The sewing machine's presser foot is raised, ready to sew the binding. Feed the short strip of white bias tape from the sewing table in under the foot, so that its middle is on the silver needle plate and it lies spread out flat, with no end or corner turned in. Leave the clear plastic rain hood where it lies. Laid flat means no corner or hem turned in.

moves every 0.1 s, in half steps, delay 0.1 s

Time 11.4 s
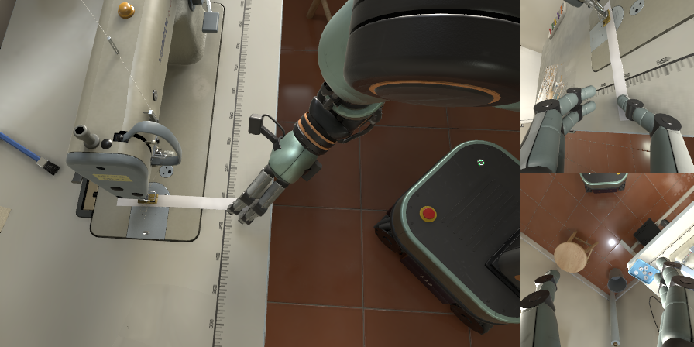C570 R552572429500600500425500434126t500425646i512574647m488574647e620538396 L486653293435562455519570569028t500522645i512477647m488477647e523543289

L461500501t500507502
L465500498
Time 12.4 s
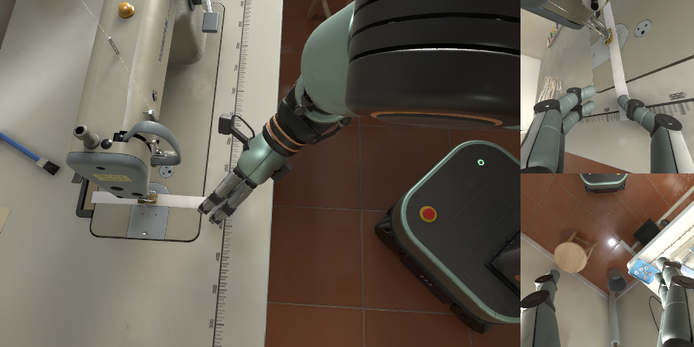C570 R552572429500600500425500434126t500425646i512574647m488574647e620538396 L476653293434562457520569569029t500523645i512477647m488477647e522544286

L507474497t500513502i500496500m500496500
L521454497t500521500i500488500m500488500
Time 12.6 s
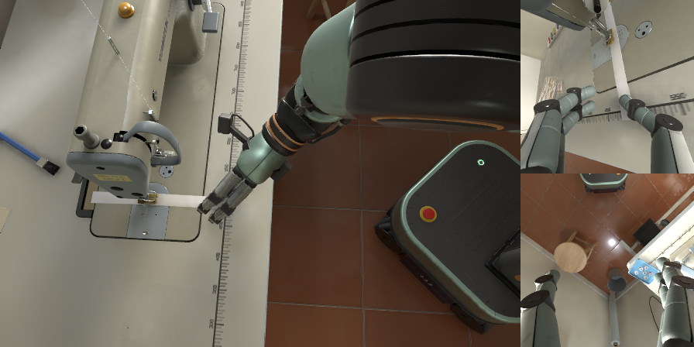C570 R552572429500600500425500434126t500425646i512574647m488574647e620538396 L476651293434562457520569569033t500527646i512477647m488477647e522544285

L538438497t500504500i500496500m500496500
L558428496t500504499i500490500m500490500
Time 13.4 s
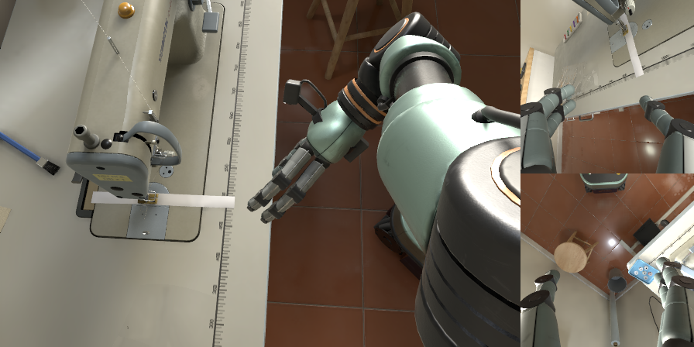C570 R552572429500600500425500434126t500425646i512574647m488574647e620538396 L501629292434562457521569569090t500554645i512447647m488447647e529545254

hold
hold
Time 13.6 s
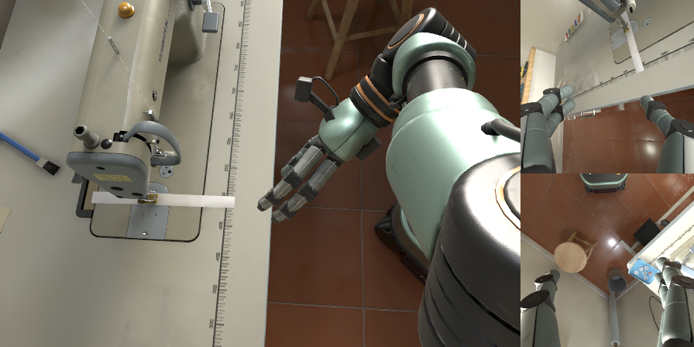C570 R552572429500600500425500434126t500425646i512574647m488574647e620538396 L502628292434562457520569569090t500554646i512447647m488447647e529545253

hold
L503496499
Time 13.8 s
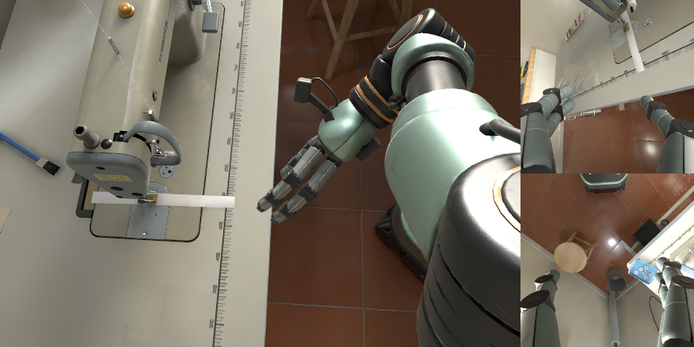C570 R552572429500600500425500434126t500425646i512574647m488574647e620538396 L502628291434562457520570569090t500554646i512447647m488447647e529545253

hold
hold
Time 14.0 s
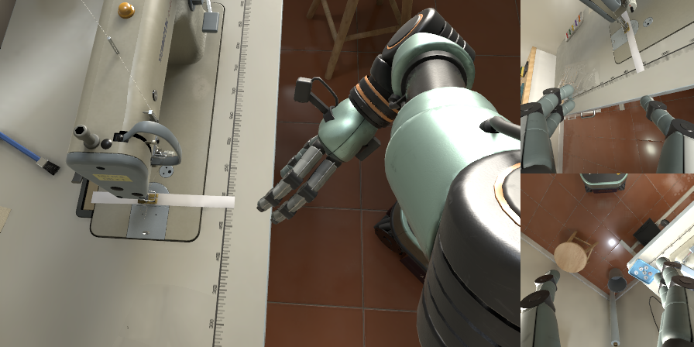C570 R552572429500600500425500434126t500425646i512574647m488574647e620538396 L502628292434562457520570569090t500554646i512447647m488447647e529545253

hold
hold
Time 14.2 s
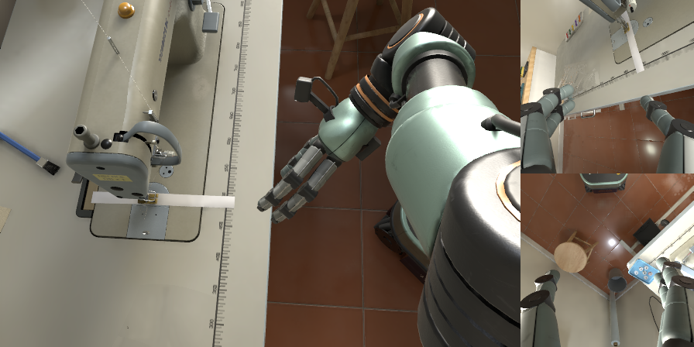C570 R552572429500600500425500434126t500425646i512574647m488574647e620538396 L502628292434562457520570569090t500554646i512447647m488447647e529545253

hold
hold
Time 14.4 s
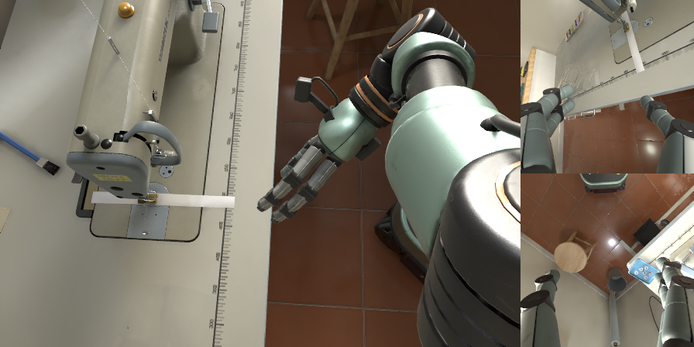C570 R552572429500600500425500434126t500425646i512574647m488574647e620538396 L502628292434562457520570569090t500554646i512447647m488447647e529545253

hold
hold
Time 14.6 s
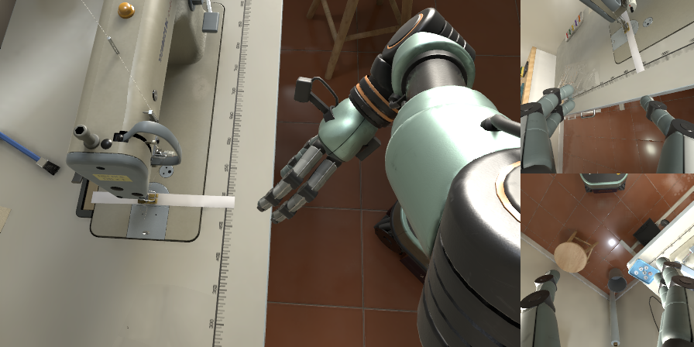C570 R552572429500600500425500434126t500425646i512574647m488574647e620538396 L502628292434562457520570569090t500554646i512447647m488447647e529545253

hold
hold
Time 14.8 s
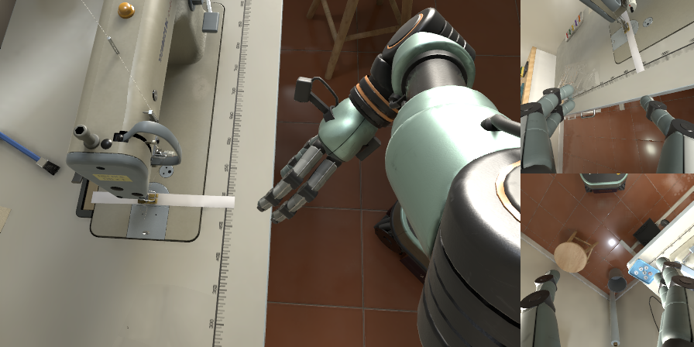C570 R552572429500600500425500434126t500425646i512574647m488574647e620538396 L502628292434562457520570569090t500554646i512447647m488447647e529545253

done
